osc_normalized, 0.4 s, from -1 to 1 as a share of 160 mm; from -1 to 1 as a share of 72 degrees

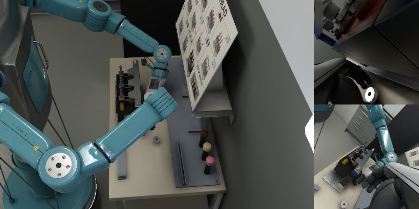R 504 -194 218, 0 0 -100, 1 100 0, 46, tips 15 16 124, 23 77 125, 6 77 125. L 532 4 17, 10 -15 -98, 45 89 -9, 42, tips 15 -18 124, 24 -75 126, 7 -75 126. Base. Camera 447 -846 1075, 7 64 -77, 100 -9 2

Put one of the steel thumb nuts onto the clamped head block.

[0.004, 0.001, 0.001, 0.000, 0.000, 0.000, 0.05, 0.000, 0.000, 0.000, 0.000, 0.000, 0.000, 0.000, 0.000, 0.000, 0.000, 0.000, 0.000, 0.000, 0.000, 0.000, 0.38, 0.001, -0.040, -0.001, 0.000, 0.043, 0.000, 0.000, 0.046, 0.000, 0.000, 0.000, 0.000]
